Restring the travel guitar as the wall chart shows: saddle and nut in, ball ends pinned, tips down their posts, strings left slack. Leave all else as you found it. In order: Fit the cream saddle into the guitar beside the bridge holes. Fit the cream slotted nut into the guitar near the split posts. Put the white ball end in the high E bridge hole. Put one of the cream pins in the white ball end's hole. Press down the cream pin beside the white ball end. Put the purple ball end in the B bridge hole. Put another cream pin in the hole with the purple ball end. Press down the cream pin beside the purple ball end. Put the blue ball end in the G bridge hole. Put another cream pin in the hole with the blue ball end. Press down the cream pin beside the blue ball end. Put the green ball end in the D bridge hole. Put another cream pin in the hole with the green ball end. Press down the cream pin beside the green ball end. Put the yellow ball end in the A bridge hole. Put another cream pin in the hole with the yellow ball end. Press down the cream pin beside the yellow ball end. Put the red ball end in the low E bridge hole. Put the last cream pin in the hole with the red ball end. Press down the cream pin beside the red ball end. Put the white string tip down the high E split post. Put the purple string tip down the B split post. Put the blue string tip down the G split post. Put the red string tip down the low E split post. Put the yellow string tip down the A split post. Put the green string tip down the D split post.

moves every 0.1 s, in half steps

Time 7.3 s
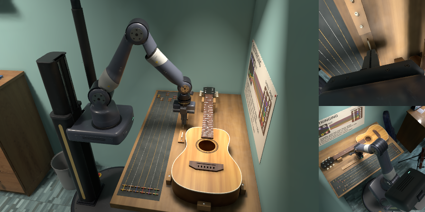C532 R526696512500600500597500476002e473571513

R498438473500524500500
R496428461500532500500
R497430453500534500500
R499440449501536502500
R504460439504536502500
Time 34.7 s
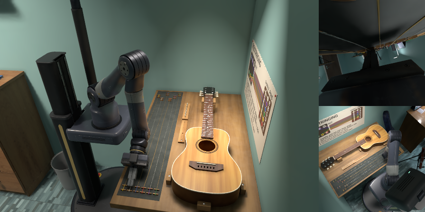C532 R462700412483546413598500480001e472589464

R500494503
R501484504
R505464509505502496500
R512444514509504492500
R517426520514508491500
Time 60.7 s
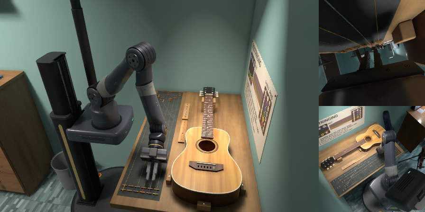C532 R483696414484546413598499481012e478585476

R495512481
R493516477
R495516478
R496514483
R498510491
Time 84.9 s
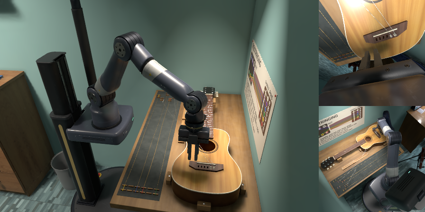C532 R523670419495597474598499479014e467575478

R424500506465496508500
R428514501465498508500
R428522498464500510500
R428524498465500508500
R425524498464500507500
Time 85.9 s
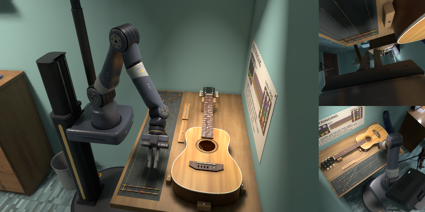C532 R483682419485558420598500481014e463569486

R438524497468502506500
R449530498479500502500
R460536499488500502500
R467540499494500502500
R473538496
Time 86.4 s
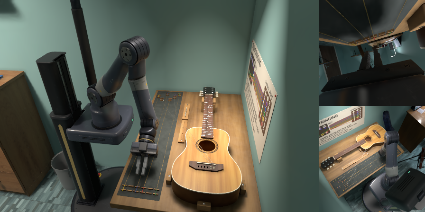C532 R472691418483545412598500481014e472580477

R480530498
R487520500
R494508500
hold
hold
hold
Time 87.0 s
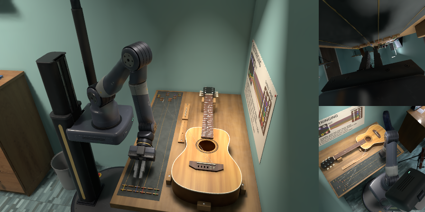C532 R470695418483545413598500481014e475584473

R498502494
R495506488500500500496
R495512481
R495516475
R496516477
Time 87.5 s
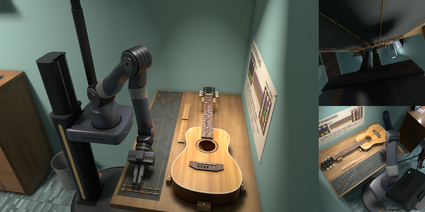C532 R469698414483545413598500481009e474586469

R497514484
R498510491
R497506497
R499502498
hold
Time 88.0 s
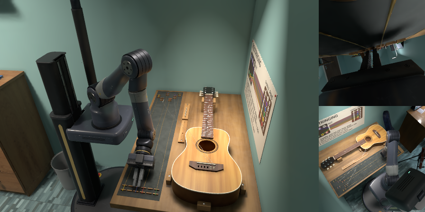C532 R468700411483545413598500481009e474589466

hold
R498500501500500500491
hold
hold
hold
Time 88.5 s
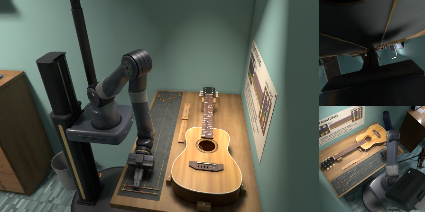C532 R468700411483545413598500481001e475589466

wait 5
R500500500
hold
hold
hold
R498492501
R500482503502500499500
R505464509505502496500
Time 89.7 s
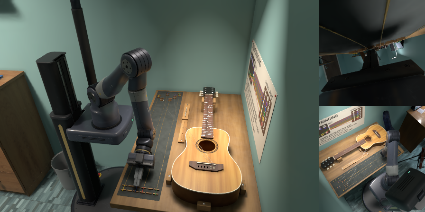C532 R469699411483546413598500481001e473587467

R510444515509506492500
R515424521514508488500
R516414526518510487500
R520408527521510485500
R523404528521510485500
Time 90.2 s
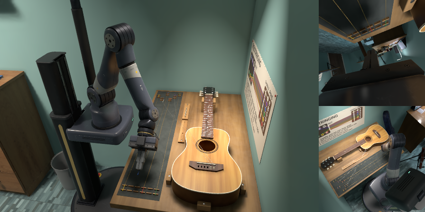C532 R473678417482559421596492473001e456566486

R522406526521510485500
R522408526521510485500
R525408526522510486500
R528412526524510485500
R535430523524512485500
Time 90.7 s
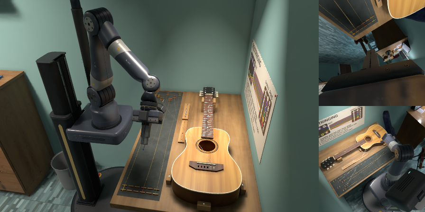C532 R479655424485575435592486463001e435556503

R544452518526514484500
R554474512527514482500
R559488508527514482500
R563496507527512482500
R565496508526512481500
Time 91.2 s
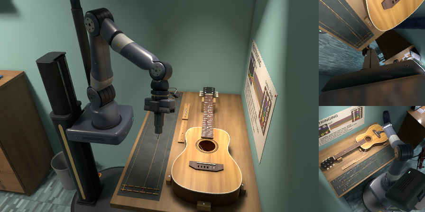C532 R495645429493591460583483447001e438557500

R565494508526514481500
R565492508529514481500
R565494508529514481500
R565498506529514481500
R561510498527514480500
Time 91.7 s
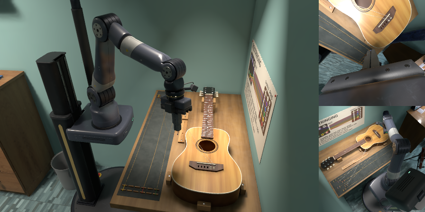C532 R513644431506599485572485432001e447561492

R556526492527514480500
R550546482527512480500
R546562471527512480500
R545570467526514481500
R545570470526514481500
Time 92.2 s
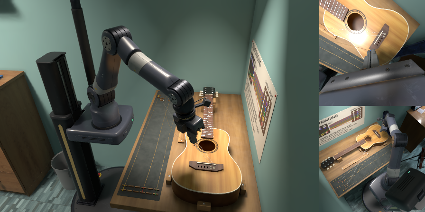C532 R528657425524597509560492420001e458571477

R545568470526514481500
R541564471524512482500
R532556479517510486500
R521544485511506491500
R512528493506504495500
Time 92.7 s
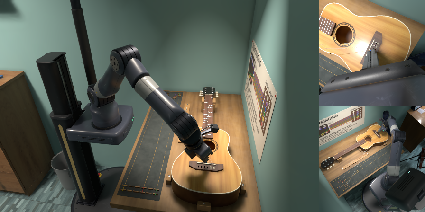C532 R538673419538589524551501414001e465584463

R504516499
R500504503499500498500
R498500501
hold
hold
hold
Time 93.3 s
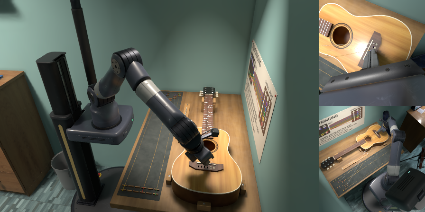C532 R539676418539589524551501414001e466585462

R498502501
R498506501
R498508501
R498508501
R498508501
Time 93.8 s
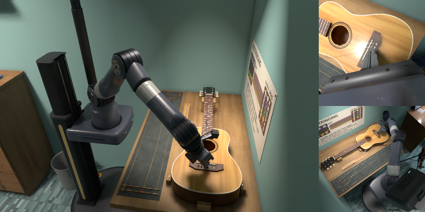C532 R539677418539589524551501414001e466586461

R498508501
R498508501
R498510501
R498512501
R498514501
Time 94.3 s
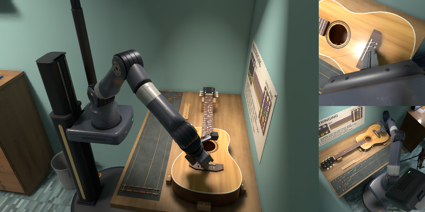C532 R539680418540589524551501414001e467587461

R498512501
R498514501
R498514501
R498514501
hold
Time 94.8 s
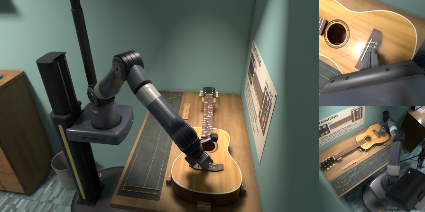C532 R539681418540588524551500414001e467588460

hold
R500500500500500500500
hold
hold
hold
R498498501
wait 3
R498498501500500500510
R498498501500500500507
hold
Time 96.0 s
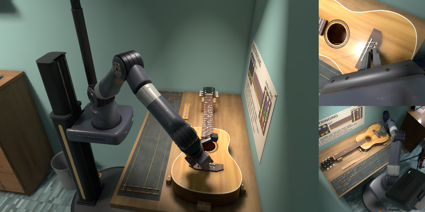C532 R539681418540589524551501414010e467588460

hold
R500496500
R498482501498500501500
R498466507498500504510
R497458521496502508500
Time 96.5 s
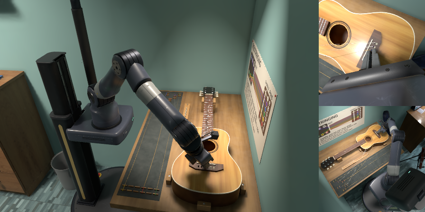C532 R539678419538589524551501414007e466586462

R498460538492504515500
R496470558488506520500
R497476571488506523500
R494486583490506522500
R492498590493504516500
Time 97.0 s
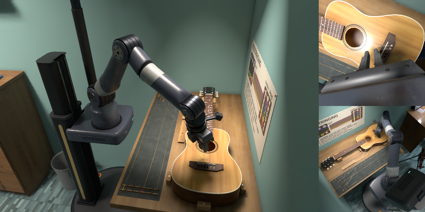C532 R538670435523596513546501411015e466576476

R492506596496502511500
R492508599496502508500
R491510601497502505500
R493512600497502505500
R493512600498502507500
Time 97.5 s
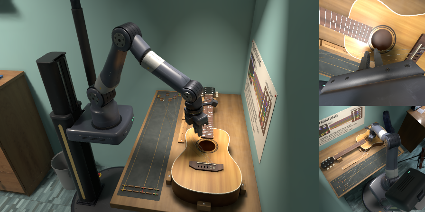C532 R537673462515598508544501410015e465569490

R491512601498502507500
R490512600498500507500
R492510599497500505500
R492510599498502504500
R493512600500502506500
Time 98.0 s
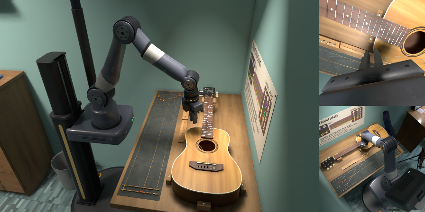C532 R535677490510599505542500409015e464566503

R492512599498502507500
R492512599498502507500
R492510599498500507500
R492512599498500507500
R493512597498502504500
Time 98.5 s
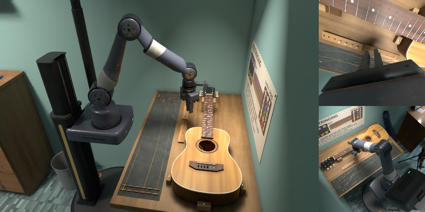C532 R533680518503600502541500409015e466566515

R493512597498502504500
R494514586498502504500
R497520571500500503500
R501524557501500502500
R503526544501500502500
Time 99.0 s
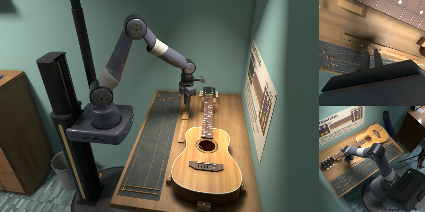C532 R532685540500600500540500408015e470570525

R505528537
R506528535
R503522526
R500512516
R499506508
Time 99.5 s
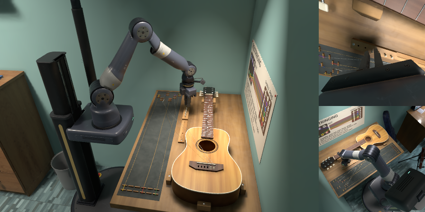C532 R534692549500600500540500408015e475574530

hold
hold
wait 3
R497498497
R499498496
hold
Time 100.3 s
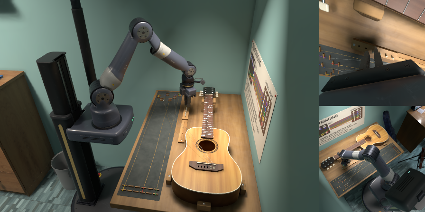C532 R534692549500600500540500408015e475574530

hold
R497502497
R497508497500500500497
R497512497
R499514498
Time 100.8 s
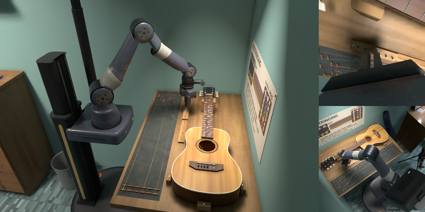C532 R534695548500600500540500408012e476575530

R499512498
R499506498
hold
hold
R499500498500500500488
hold
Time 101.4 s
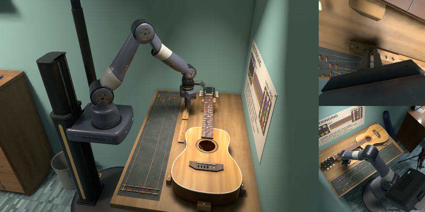C532 R534696548500600500540500408010e477576531

hold
hold
hold
hold
R497488500
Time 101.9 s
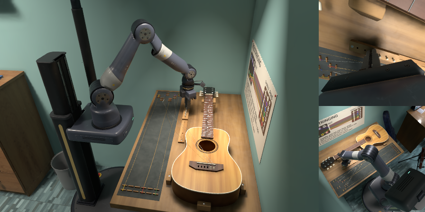C532 R534696548500600500540500408006e477576531

R497476497
R498460491
R499446483
R499434464
R498432444
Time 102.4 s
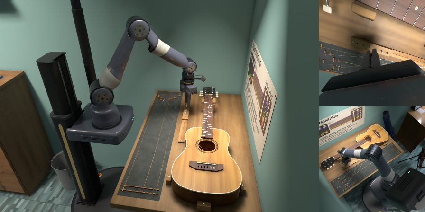C532 R534684545500600500540500408006e471571527

R499436428
R501446418500500500500
R504462408
R504478402
R506486398
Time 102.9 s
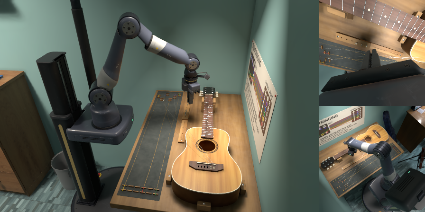C532 R535672521500600501540501408006e464565516

R506490395499500498500
R508492394
R506492395
R506492395
R506492395
